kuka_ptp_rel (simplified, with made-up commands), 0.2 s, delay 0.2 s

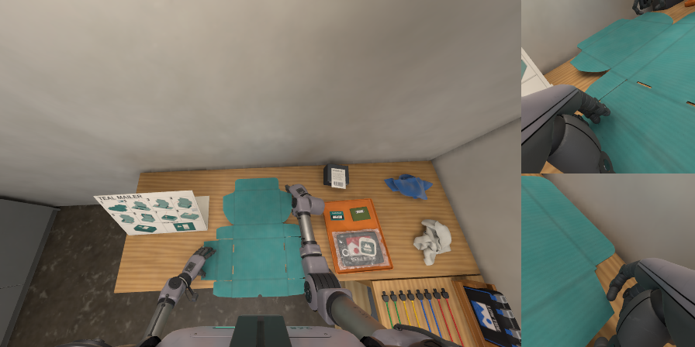R joints 1 -6 71 13 -39 -31, 447 -170 849, -1 2 -100, 93 37 0, 29, tips 16 17 109, 24 77 110, 5 44 74, -11 40 66, -27 38 60. L joints -42 16 90 81 -23 -68, 116 263 815, 1 -24 -97, -96 26 -7, 96, tips 14 16 120, 26 -105 124, 5 -106 125, -16 -107 122, -40 -102 103. Torso joints 706. Base. Head 0 69. Camera 216 0 1793, 36 0 -93, 0 -100 0

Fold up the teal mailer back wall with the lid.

R: PTP_REL {A1 -1.23, A2 1.66, A3 6.85, A4 4.05, A5 -8.78, A6 -3.53}
R: GRIP(27.1)
L: SET_ring({ring_x 0.1, ring_y 1.5, ring_z -0.2})
